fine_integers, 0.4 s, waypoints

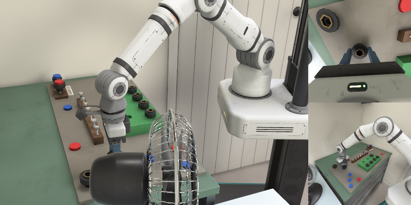R 544 414 49, 0 1 -100, 29 -96 0, 49. Camera 423 1285 658, 1 -89 -45, -100 -1 1
54359,41407,4870,-31039,-4523,-41,4927

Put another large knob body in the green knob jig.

54499,35976,8331,-30997,-4731,-72,3717
